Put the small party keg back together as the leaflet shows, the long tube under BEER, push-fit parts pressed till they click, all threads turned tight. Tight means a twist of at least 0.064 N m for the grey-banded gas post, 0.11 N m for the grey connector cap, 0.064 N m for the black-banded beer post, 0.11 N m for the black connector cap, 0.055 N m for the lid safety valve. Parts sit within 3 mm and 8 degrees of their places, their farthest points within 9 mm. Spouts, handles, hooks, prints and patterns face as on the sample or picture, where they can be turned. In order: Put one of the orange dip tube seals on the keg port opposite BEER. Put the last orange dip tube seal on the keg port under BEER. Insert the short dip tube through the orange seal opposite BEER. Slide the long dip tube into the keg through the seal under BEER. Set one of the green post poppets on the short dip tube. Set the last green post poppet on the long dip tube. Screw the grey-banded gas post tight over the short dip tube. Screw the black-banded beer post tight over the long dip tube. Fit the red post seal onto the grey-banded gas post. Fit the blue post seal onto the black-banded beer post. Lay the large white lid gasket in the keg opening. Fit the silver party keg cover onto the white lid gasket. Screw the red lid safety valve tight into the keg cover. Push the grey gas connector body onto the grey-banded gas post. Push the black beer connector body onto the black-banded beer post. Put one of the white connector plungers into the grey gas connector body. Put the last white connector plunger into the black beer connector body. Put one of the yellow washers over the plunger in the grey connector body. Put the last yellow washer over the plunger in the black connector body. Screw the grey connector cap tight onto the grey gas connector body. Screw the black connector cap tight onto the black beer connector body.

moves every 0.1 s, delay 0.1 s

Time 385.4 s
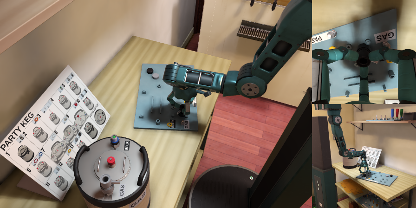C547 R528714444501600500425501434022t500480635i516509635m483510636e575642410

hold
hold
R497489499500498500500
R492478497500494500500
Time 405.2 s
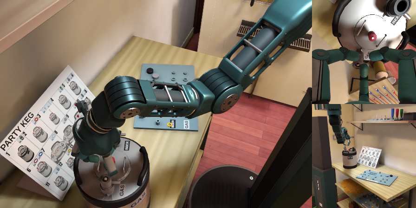C547 R467648346500600502600500499022t500481636i517510636m483510636e537618375

R502500566500515500500
R506502565500515500500
R510507564500515500500
R512513562500515500500
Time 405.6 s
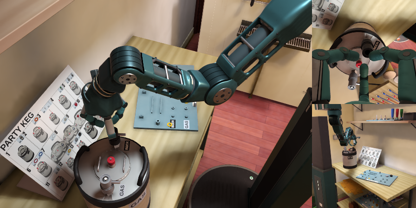C547 R468648373501600501597499477022t500481636i517510636m483510636e539624388

R515521560500515500500
R518526557500515500500
R521529555501514500500
R523529553501514500500
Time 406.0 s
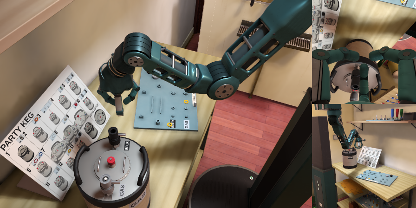C547 R474657397501600500590499457022t500481636i517510636m483510636e548632399

R527530552500515500500
R530530550500516500500
R533530549500516500500
R535530547501516500500
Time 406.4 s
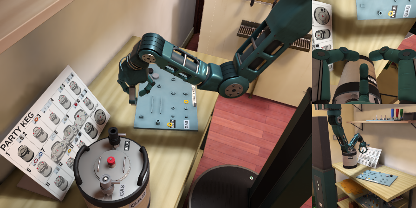C547 R485669418501600499579499439022t500481636i517510636m483510636e561638406

R538530544501516500500
R540530541500516500500
R543530538500517500500
R546530536501518500500
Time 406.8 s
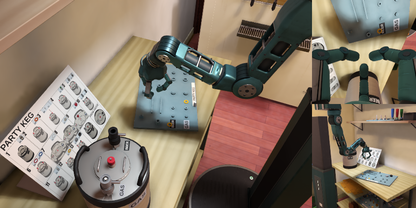C547 R501681436500600499563499422022t500481636i517510636m483510636e575642408

R549530532501518500500
R551530529500518500500
R553530524500519500500
R554530521501519500500
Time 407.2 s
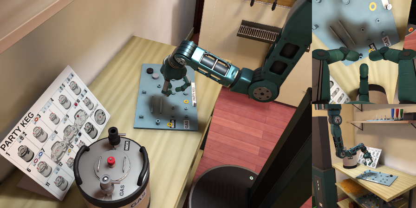C547 R520694450500600498541499409022t500481636i517510636m483510636e589644405

R551530515501518500500
R545529511501516499500
R530529506501511499500
R515527503
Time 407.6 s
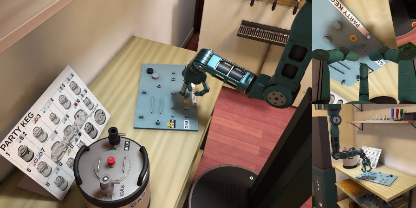C547 R540706456499600499518499402022t500481636i517510636m483510636e597644400

R504517500500502500500
R501506500
hold
hold
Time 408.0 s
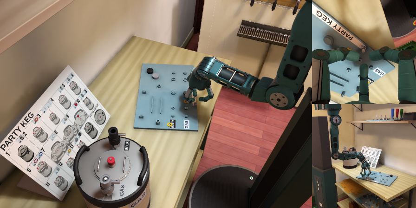C547 R542712456499600499515499401022t500481636i517510636m483510636e597644399

hold
R499508501501500500500
R499516502501500499500
R500519501
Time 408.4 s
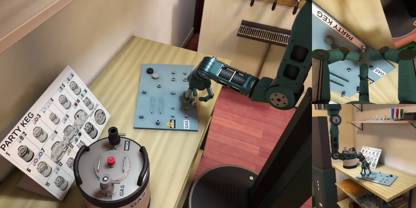C547 R542714456500600500515500401022t500481636i517510636m483510636e596644400

R500514500
R500508500
R500503500
hold
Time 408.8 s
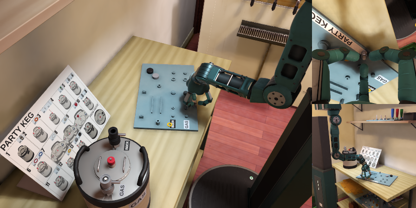C547 R542719457500600500515500401022t500481636i517510636m483510636e595644401

hold
Rt500506500i496498500m504498500
hold
Ri496497500m504497500
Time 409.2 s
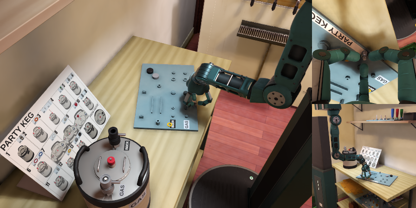C547 R542719457500600500515500401016t500485636i515508637m486508637e595644401

Rt500504500i496497500m504497500
Rt500504500i496497500m504497500
Rt500504500i496497500m504497500
Rt500504500i495497500m505497500
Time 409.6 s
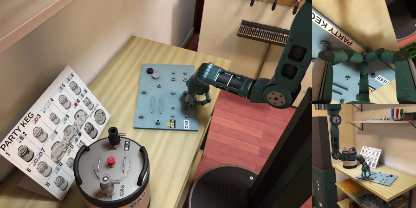C547 R542719457500600500515500401005t500490636i510506637m490506637e595644401

Rt500504500i495497500m505497500
Rt500499500i499499499m501500499
Rt500501498i496498496m503498496
Rt500503497i495497495m505497495
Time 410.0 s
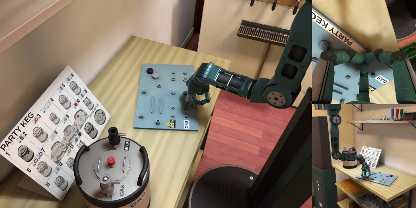C547 R542719457500600500515500401002t500491636i508505637m492504637e595644401

Ri496498497m504498497
hold
hold
R496489499500498500500t500503499i497498498m503498498
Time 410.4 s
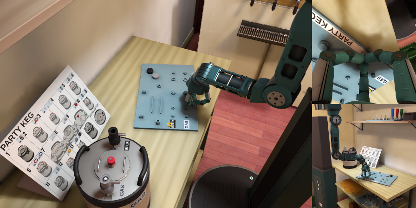C547 R542719457500600500515500401002t500491636i508505636m492504636e595644401

R490478498500496500500t500502499i498498498
R476471495500491500500
R463471491500487500500
R453469486500483500500
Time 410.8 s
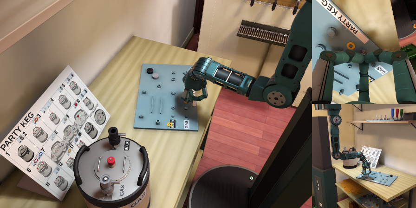C547 R534709454500600500526500403002t500491636i508505636m492505636e594644402

R450468482500482500500
R450467478500481500500
R452467475499482500500
R455467471499482500500t500503498i497498498
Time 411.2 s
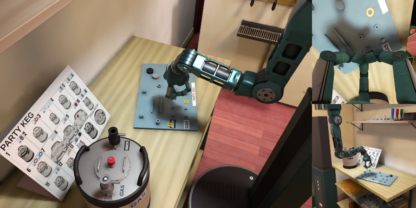C547 R514695446501600501550500413002t500491636i508505636m492505636e584644407

R456467468499483501500t500502498i498498498m502498498
R458468465499483501500m502498498
R460468463500484500500i498498498m502498498
R463468461500484500500i498498498m502498498
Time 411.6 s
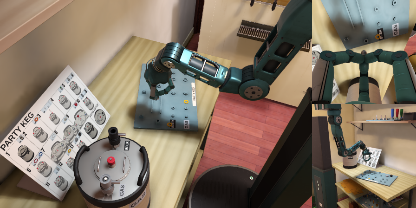C547 R497682431500600501569500428002t500491636i508505636m492505636e572642407

R465467459499484500500
R468467457499485500500
R471467455499485500500
R473468453499485500500
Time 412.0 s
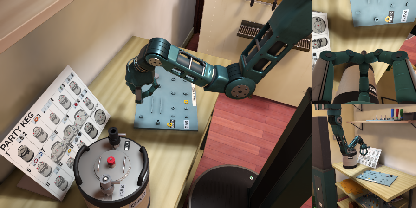C547 R484669414500600501583500445002t500491636i508505636m492505636e559637404

R475468452499485500500
R478468450500486500500
R481468449500486500500
R483467449500486500500
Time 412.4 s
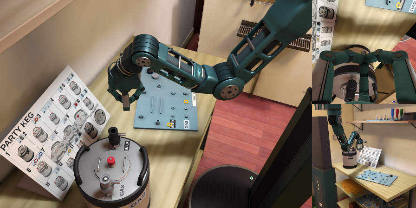C547 R475655393500600501593500463002t500491636i508505636m492505636e547631396

R486468449499486500500
R489472450499487500500
R492478454499488500500
R494488464500491500500
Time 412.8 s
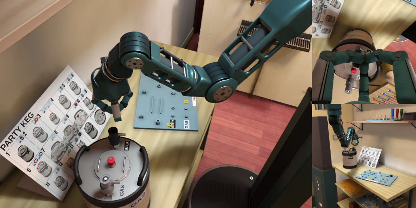C547 R470644373500600501598500481002t500491636i508505636m492505636e539624386

R496498475500494500500
R498502487
hold
hold
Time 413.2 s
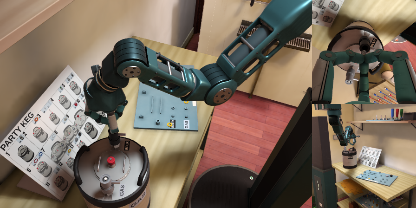C547 R469643366500600501599500486002t500491636i508505636m492505636e538622383

R501500501499500500500
hold
hold
R500508501501500499500
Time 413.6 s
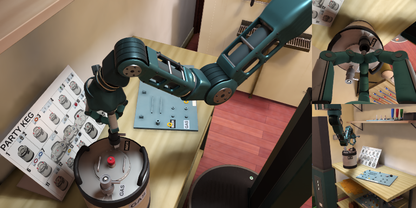C547 R469643366500600500599500486002t500491636i508505636m492505636e538622383

R500515503502500498500
R500518503502500498500
R499516501
R500513500t500503498i498498499m502498499
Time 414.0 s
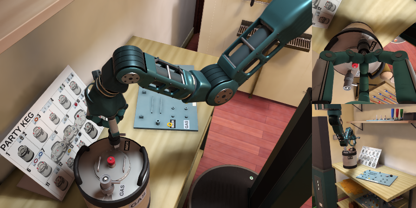C547 R469650367503600502599498486002t500491636i508505636m492505636e539623384

R500509500
R500505500
R500502500i498498498m502498498
hold
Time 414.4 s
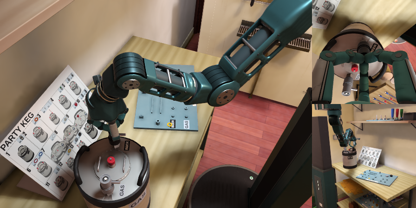C547 R469652367503600502599498486002t500491636i508505637m492505637e540624384

hold
Rt500501499i499499499m501499499
Rt500500501i500500501m500500501
Rt500499500i501501500m499501500
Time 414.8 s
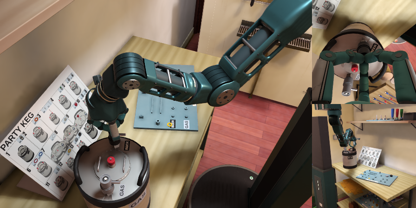C547 R469652367502600502599498486002t500491636i508505637m492505637e540624384

Rt500497500i502501500m498501500
Rt500496500i504502500m496502500
Rt500491500i507504500m492504500
Rt500487501i511506500m489506500
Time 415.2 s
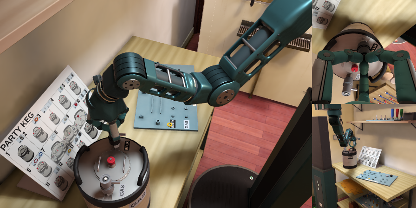C547 R469652367502600502599498486011t500486636i512507637m488507637e540624384

Rt500490500
hold
hold
hold
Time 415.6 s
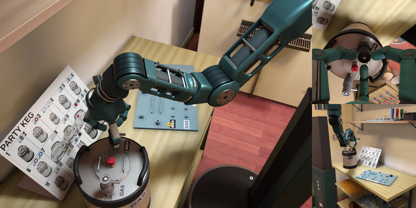C547 R469652367502600502599498486031t500476636i521512637m480512637e540624384

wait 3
R500496504
R501488510500502500500
R502487523500505500500
R504494538500508500500
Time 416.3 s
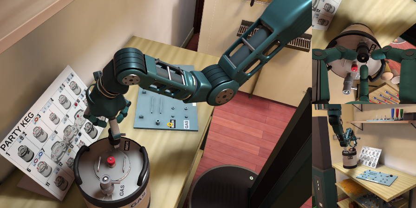C547 R470649371502600502599498483031t500476636i521512637m480512637e540624386

R506507550500509500500
R509517555500510500500
R512524555500511500500
R514528553500512500500
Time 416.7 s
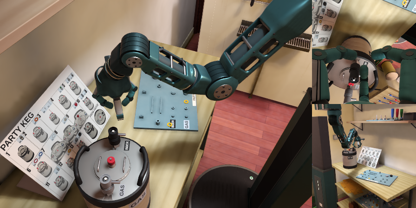C547 R473655392502600501595498469031t500476636i521512637m480512637e545629396

R516530551500511501500
R519531549500511500500
R522530549500511500500
R524530548501512501500
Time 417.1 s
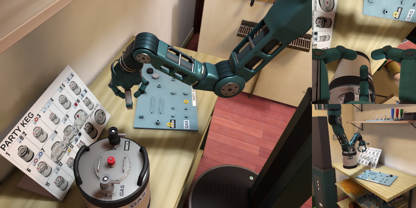C547 R480667413502600500589498455031t500476636i521512637m480512637e555636404

R526531547501512501500
R528531545501512500500
R531530543500512500500
R534530542500512501500
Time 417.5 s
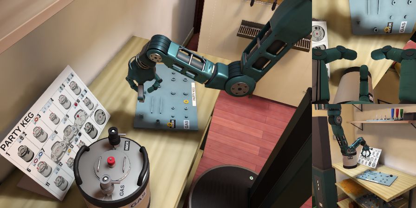C547 R491679432502600500580499440031t500476636i521512637m480512637e566640409

R536530540500513501500
R538531538501513500500
R540531535501513500500
R542530532501513500500
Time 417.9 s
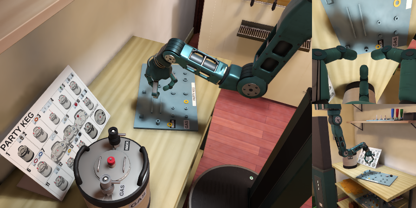C547 R506692448501600500568499426031t500476636i521512637m480512637e578643409

R544530530501513501500
R546530527501514501500
R545530523500513500500
R541529519501512500500
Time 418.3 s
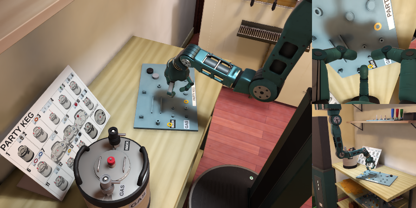C547 R524704459500600499552500415031t500476636i521512637m480512637e587644407

R531529513501509500500
R518528506501505500500
R507521502
R502511501
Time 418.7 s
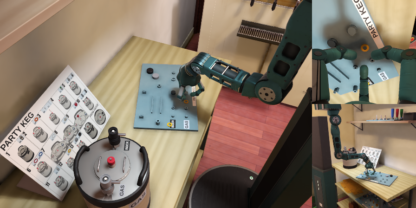C547 R533715463499600500545500411031t500476636i521512637m480512637e590644405

hold
hold
hold
R499509499
R499518499500500499500
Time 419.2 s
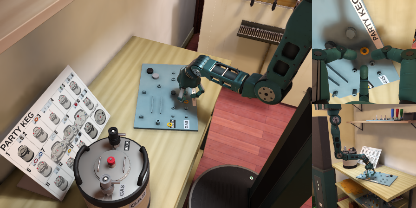C547 R533716463499600500545501411031t500476636i521512637m480512637e590644405

R500520499
R500516500
R500509500
R500503500
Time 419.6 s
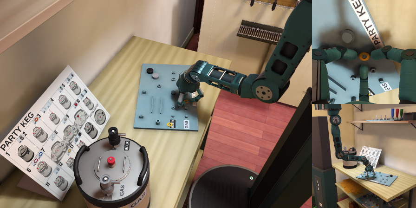C547 R533724463501600500545500411031t500476636i521512637m480512637e588644407

hold
hold
Rt500506500i495497500m505497500
hold
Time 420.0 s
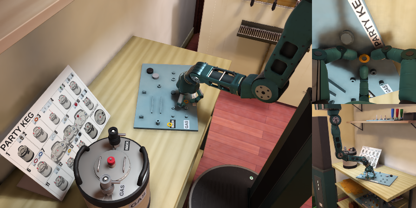C547 R533724463500600500545500411031t500476636i521512637m480512637e588644407

Rt500505500i495497500
Rt500503500i495497500m505497500
Rt500503500i495497500m505497500
Rt500504500i495497500m505497500
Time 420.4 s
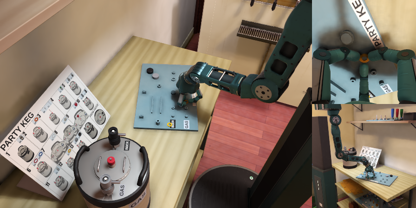C547 R533724463500600500545500411017t500483637i514508637m486508637e588644407

Rt500499500i499499499m501500499
Rt500501498i496498497m503498497
Rt500503497i495497496m505497496
hold
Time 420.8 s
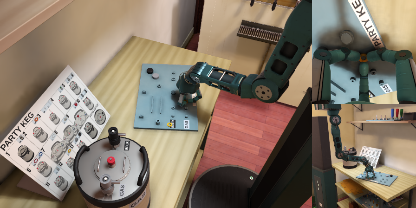C547 R533724463500600500545500411015t500483637i513508637m487508637e588644407

hold
hold
R496489499499499500500
R490478497499498500500
R477470492500494500500
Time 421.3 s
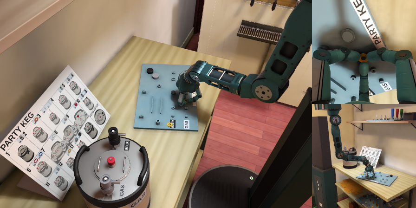C547 R531720462500600500546500411015t500483637i513508637m487508637e588644406

R466470487500490500500
R456468482500488500500
R453467478500487500500
R453466474500486500500
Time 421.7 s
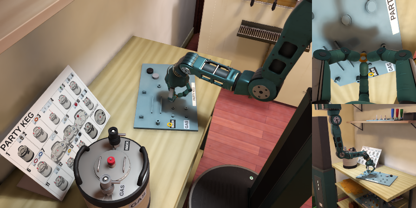C547 R515707455500600500560500420015t500483637i513508637m487508637e583643409

R456466471499486500500
R458466468499487500500
R459466466499488501500
R461467464499488500500
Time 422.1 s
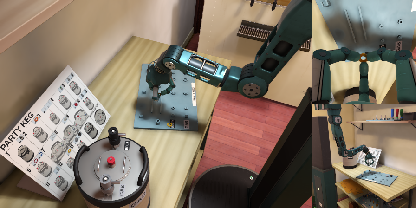C547 R498693442500600500574500432015t500483637i513508637m487508637e573642410

R463466462499488500500
R465466460500488500500
R468466458500488500500
R471466456499488500500
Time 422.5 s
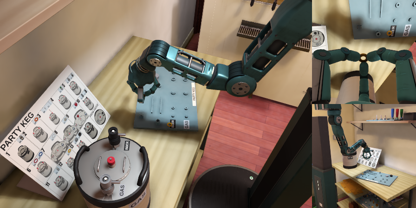C547 R484679426501600501584500446015t500483637i513508637m487508637e562638408

R472466455499488500500
R475467453499489500500
R477467452500489500500
R480466451500489500500
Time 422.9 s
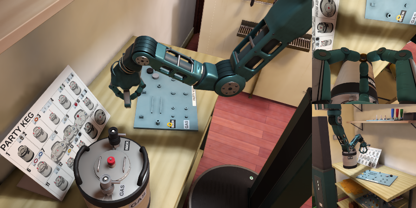C547 R474665406500600500592500460015t500483637i513508637m487508637e550633402

R482466451499489500500
R484467449499490500500
R486469448499490500500i496496496m504496497
R489475444500489500500
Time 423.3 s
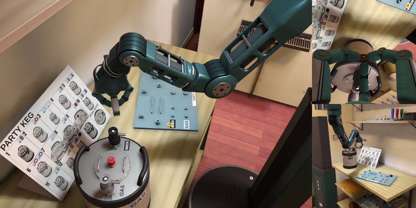C547 R467652385500600500597500474015t500483637i513508637m487508637e540626393

R491481442500488500500i496496496m504496497
R494487439500488500500i496496497m504496497
R496490438499489500500i496496497m504496497
R500492438499489501500i496496497m504496497
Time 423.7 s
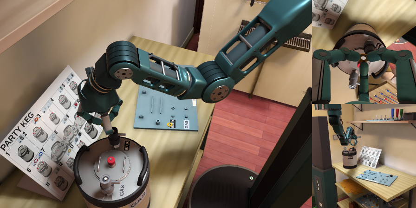C547 R465645361501600501600499491015t500483637i513508637m487508637e536619381

R503493439499489501500i496496497m504496497
R506494443499489500500i496496497m504496497
R507495449499491500500i496496497m504496497
R506500462500493500500i496496497m504496497
